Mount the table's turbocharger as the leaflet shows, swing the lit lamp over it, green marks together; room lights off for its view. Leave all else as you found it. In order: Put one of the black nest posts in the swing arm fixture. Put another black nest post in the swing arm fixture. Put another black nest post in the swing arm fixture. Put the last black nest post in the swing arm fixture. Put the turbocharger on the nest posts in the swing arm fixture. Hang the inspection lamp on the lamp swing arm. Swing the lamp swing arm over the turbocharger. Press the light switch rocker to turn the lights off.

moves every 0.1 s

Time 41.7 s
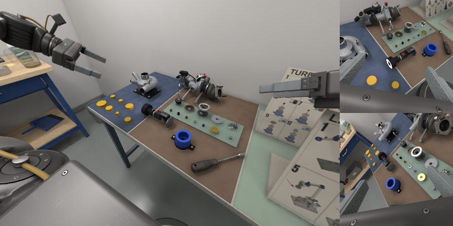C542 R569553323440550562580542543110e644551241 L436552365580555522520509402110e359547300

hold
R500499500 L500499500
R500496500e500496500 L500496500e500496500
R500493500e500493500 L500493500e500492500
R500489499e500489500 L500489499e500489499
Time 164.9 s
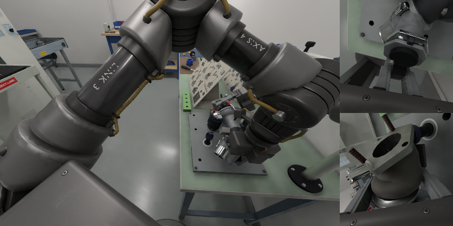C542 R559603357421562502562579496082e602546281 L552605296491600502599509495018e503508315

R499493496503500495500 L496502496501499494500
R500493496502499496500 L497501496501499495500
R500493497502499498500 L497501497501499496500
R501493498 L497500498
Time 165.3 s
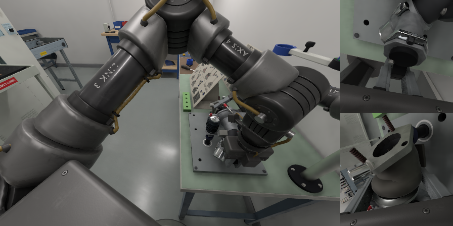C542 R558605357427568502568573496082e601544282 L551608296500600503600501495018e501510319

R501494498502499501500 L498500498
R501494498
hold
L499498498
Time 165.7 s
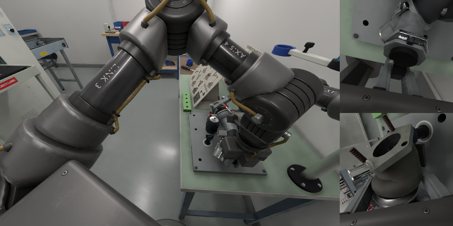C542 R558605358427568503568573496082e601544283 L552609297500600503600500495018e502511320

hold
R502494498
hold
R502492498500500500500 L499494498501500499500
hold
L500494498
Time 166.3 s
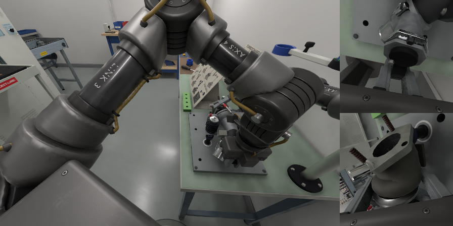C542 R558605358427569502569573496082e600544282 L551609297500600504600500495018e501511320

L500494498501499500500
R501491498500500500500 L499493498501500499500
hold
hold
hold
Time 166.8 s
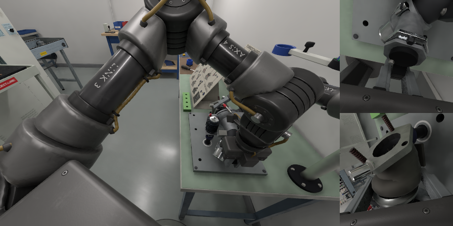C542 R558605358428570502569572496082e600543282 L551609297500600504600500495018e501511320

R501491497501500501518 L499493497501500500540
R499498497 L499499497500500500540
L499499497500500500540
L499499498500500500540
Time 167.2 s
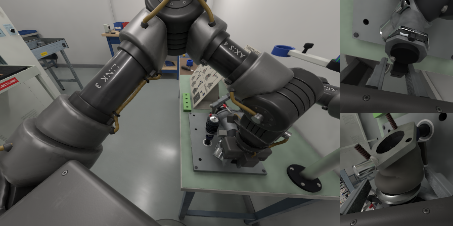C542 R559604359428569503569572497100e601543284 L552609297501600504600500495041e502511322

L499500501500500500527
hold
hold
R502496499 L499494499500499501500
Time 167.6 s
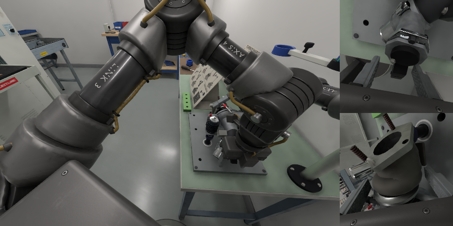C542 R559605358427569502569573497100e601544283 L551609297500600504600500495060e502511321

R509490498501500498500 L500487499500499502500
R514484498500500494500 L501479499
R516479497499500491500 L501473499
R514475498499500489500 L498469499
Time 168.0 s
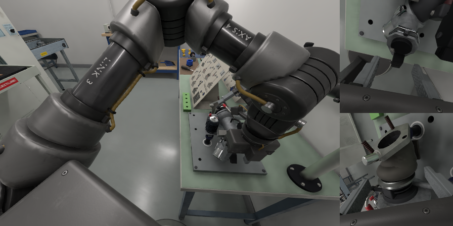C542 R565598357434575502575566496100e600537282 L551599297499600504600501496060e499506319

R513472499499500487500 L495468500
R506471496499500488500 L490468502
R494472492499500491500 L483469504e474478498
R481474489500500495500 L476469505
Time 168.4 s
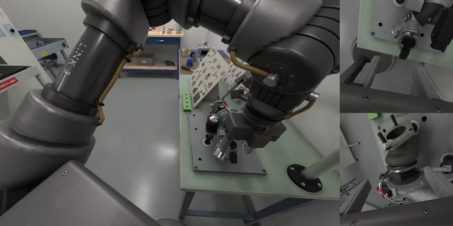C542 R565586355446584502584554496100e594524280 L546585298499600504600501496060e491498317

R470476487500500498500 L473470505
R465478485 L477474505
R465480486 L483482504
R471482488 L491489502
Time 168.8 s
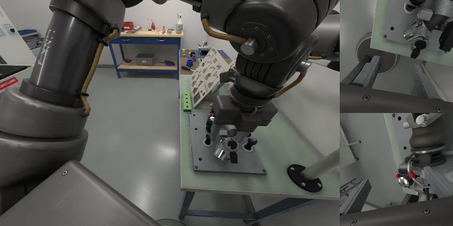C542 R552577350447585502585553496100e593514275 L538576300499600504600501496060e480491318

R479487491
R487492494 L500499500
hold
hold
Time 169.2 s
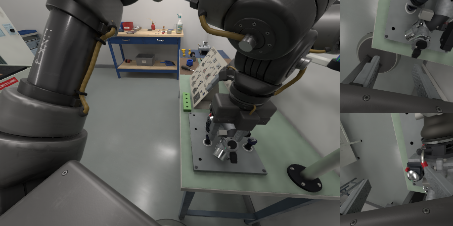C542 R546574347447585502585553496100e591510274 L537575300499600503600501496060e479491318

hold
R500499500 L500499500
R500495500e499496500 L500496500e499495500
R500491500e499491500 L499491500e499491500
R500488500e500487500 L499487500e499487501
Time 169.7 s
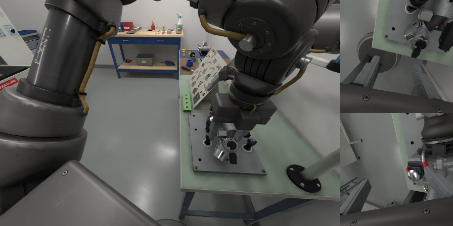C542 R546573347447585502585553496100e591510274 L537575300499600503600501496060e478490318

R499485499e500484501 L500484500e500484501
R500481500e500481501 L500481500e500480501
R500477500e499478500 L500478499e500478500
R500474500e498476499 L500475499e498477499
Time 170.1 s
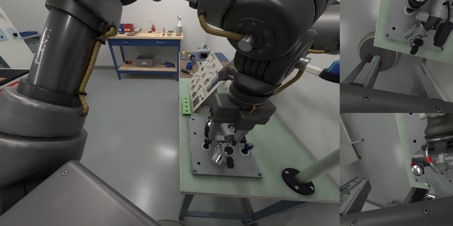C542 R546574347447585501585553496100e591510274 L537575300499600503600501496060e478490318

R500474499e498477499 L500474500e498477498
R500477499e499479500 L500477500e499479499
R500479500e500480500 L500479500e500480500
R500480501e499480500 L500480500e500480500
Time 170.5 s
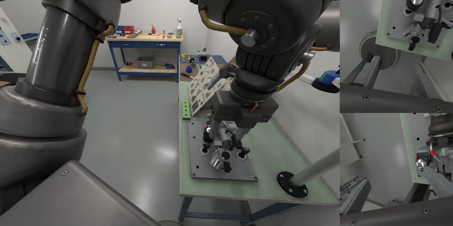C542 R546572347447585501585553496100e591509274 L537573300499600504600501496060e478489318

R500479500e499480500 L500479500e499479500
R500480500e500480500 L500480500e500480500
R500481500e500481501 L500481499e500481501
R500480499e499480500 L500480500e500480500
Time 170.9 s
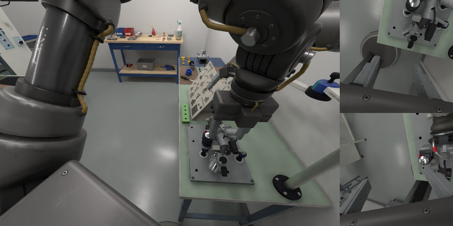C542 R546572347447585502585553496100e591510274 L537573300499600503600501496060e478490318

R500479500e500480500 L500480500e499479500
R500480500e500480500 L500481500e500480501
R500481500e500480500 L500481500e500480501
R500479499e499479500 L500479500e499479500
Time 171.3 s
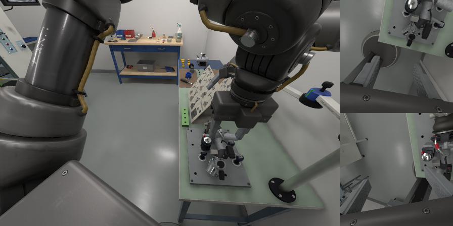C542 R546572347447585502585553496100e591510273 L537574300499600503600501496060e478490318

R500479500e499479500 L500478500e499479500
R500479500e500480500 L500479499e500479501
R500479499e500480501 L500479499e500479500
R500479500e500479500 L500480500e500479500
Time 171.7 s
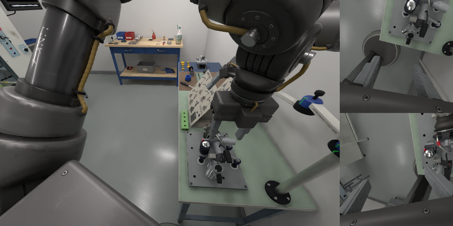C542 R546572347447585502585553496100e591510274 L537573300499600503600501496060e478490317

R500479500e499479500 L500479500e499479500
R499480500e499480500 L500480500e499480501
R499480500e499480500 L500479500e499480501
R500481500e500480500 L499481500e500481501
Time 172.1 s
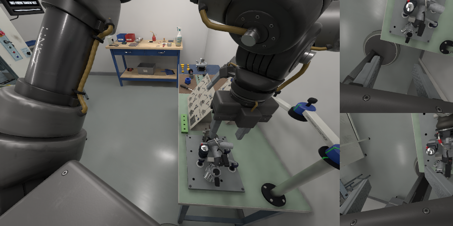C542 R546572347447585502585553496100e591509274 L537573300499600503600501496060e478489317

R500480500e500480500 L500481500e500480501
R500479499e500479500 L500479500e499479500
R500480499e500480500 L500479499e499479500
R500480500e500480500 L500480499e500480500
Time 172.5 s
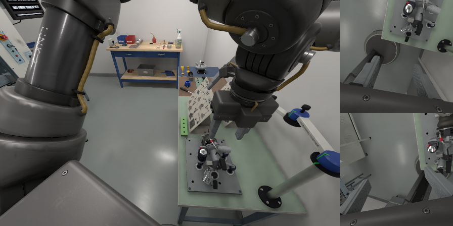C542 R546572347447585502585553496100e591510273 L537573300499600503600501496060e478490317

R500480500e499480501 L500481500e500480501
R500479500e499480500 L500480500e500479500
R500479500e500479500 L500479500e499479500
R500481500e500480500 L500480500e500480501
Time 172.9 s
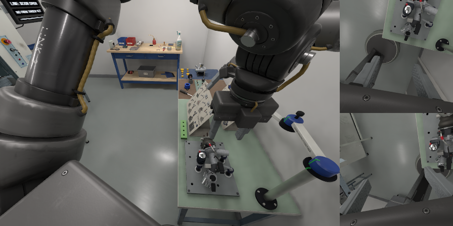C542 R546572347447585501585553496100e591510273 L537573300499600503600501496060e478490317

R500483500e501481501 L500483500e501481502
R500487500e501483501 L500487500e501483503
R500491500e501488501 L500491500e501489502
R500495500 L500494500e500494501
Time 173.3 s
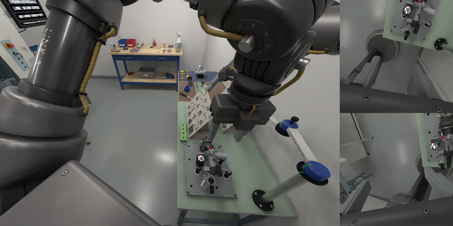C542 R546574347447585502585553496100e591511274 L537576300499600503600501496060e479491318

Le499498500
hold
hold
hold
R500499499
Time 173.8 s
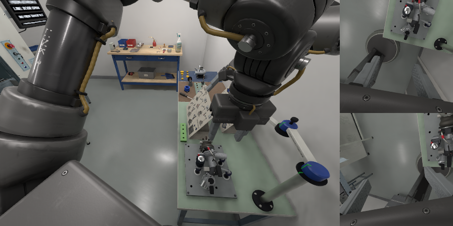C542 R546574347447585502585553496100e591511274 L537575300499600503600501496060e479491318

B499500502
B497500507
B494500516
B491500525
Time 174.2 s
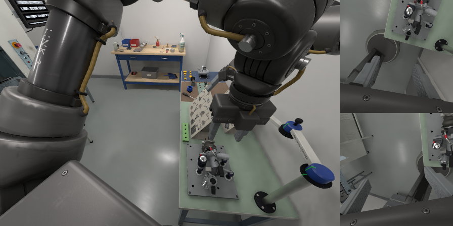C542 R546574347447585502585553496100e591510273 L537575300498600503600502496060e479491319

R496499499 B487500534
L496499499 B484499542
B481499549
R498499500 B478499556
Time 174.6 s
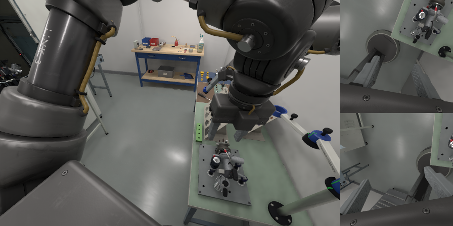C542 R546574347447585501585553496100e593510272 L537575300499600503600501496060e481490319

B476499561
B475498567
B473498572
R498499499500499500500 B471498574
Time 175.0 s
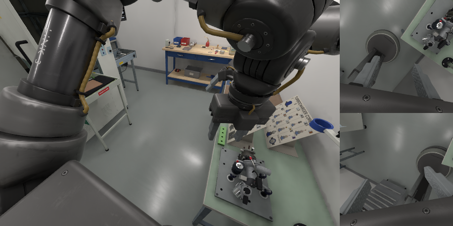C542 R546574347447585501585553496100e593511272 L537575300499600503600501496060e482490320

B469498577
B469498580
B469498581
B469498580
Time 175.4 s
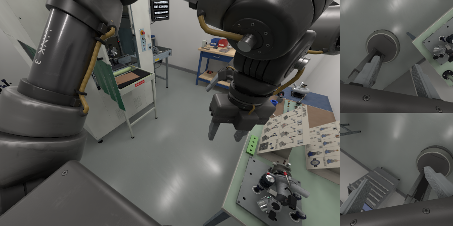C542 R545574347447585501585553496100e591511274 L537575300499600503600501496060e479491318

L500500500 B469498580
B470498578
B471498574
B473498569
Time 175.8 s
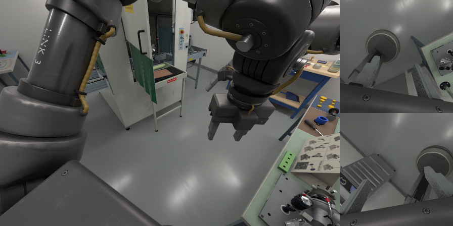C542 R545574347447585501585553496100e594511273 L536575300499600503600501496060e482491320

B475498566
L502500499 B477498560
R502500500 L502500499 B479498552
B482499544
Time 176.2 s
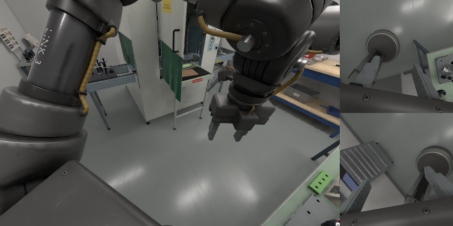C542 R546574347447585501585553496100e593511273 L537575300499600503600501496060e481491320

B485499537
R503500500 L503500500 B488499531
R503500500500501500500 B492499522
B495499513
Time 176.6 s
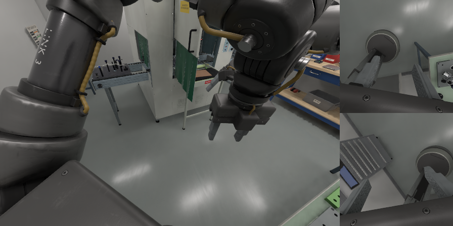C542 R546574348447585501585553496100e592511274 L537575300499600504600501496060e480491319

R502500500
L502500500
R502500500
hold
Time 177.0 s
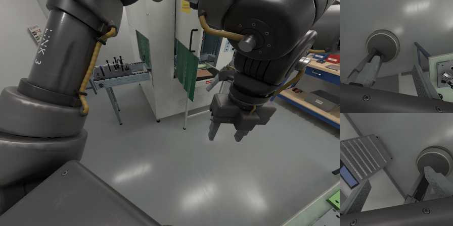C542 R546574347447585501585553495100e591510274 L537575300499600503600501496060e478491318

hold
hold
B500500500
B503500499
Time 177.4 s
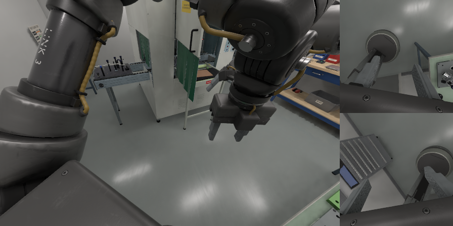C542 R546574347447585501585553496100e592510274 L537575300499600504600501496060e479491318

B509500499
B516500499
B521500499
B527500500
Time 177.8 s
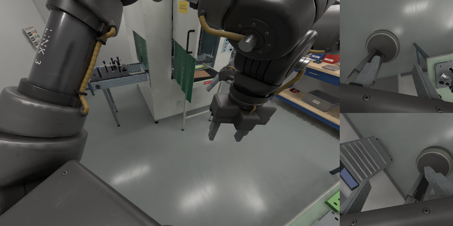C542 R546574347447585502585553496100e591510273 L537575300499600504600501496060e478491318

B533500499
B538500498
B542500497
B547500496
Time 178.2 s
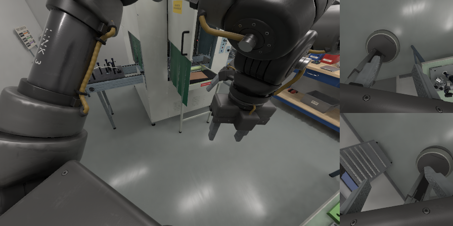C542 R546574347447585502585553496100e590510272 L537575300499600504600501496060e478491316

B552500495
B556500494
B559500493
B562500492
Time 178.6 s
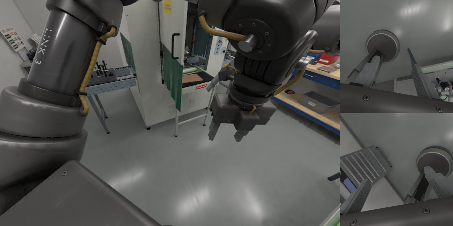C542 R546574347447585501585553496100e589510271 L537575300499600504600501496060e477491315

B565500491
B566500491
B568500491
B569500490
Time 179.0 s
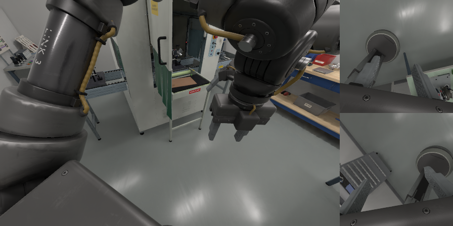C542 R546574347447585501585553496100e591510274 L537575300499600504600501496060e479491318

B570500489
B568500490
B569500490
B567499490
